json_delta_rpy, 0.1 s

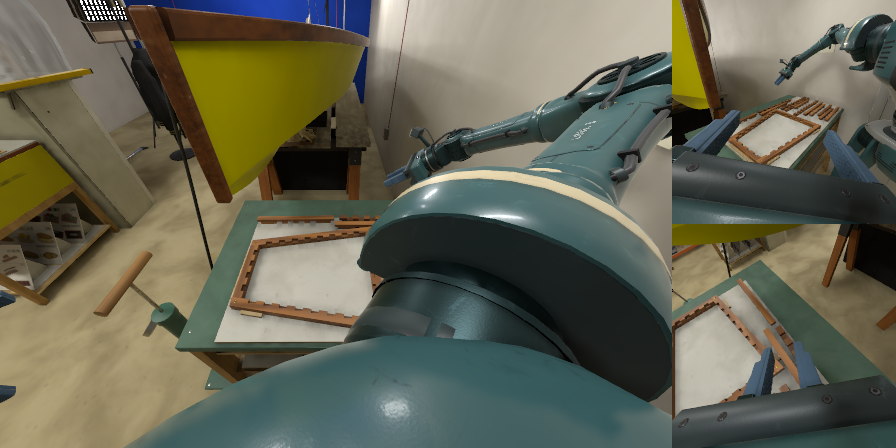R 308 -651 221, 72 16 -67, 21 -98 -1, 27. L 446 97 328, -25 -97 -7, -94 26 -21, 110. Base. Head -53 43. Camera 79 -66 604, 44 -58 -69, -80 -60 0

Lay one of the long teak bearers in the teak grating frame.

{"right": {"position": {"x": -0.4, "y": -9.3, "z": -4.3}, "rotation": {"roll": -0.1, "pitch": 0.2, "yaw": 4.4}}}
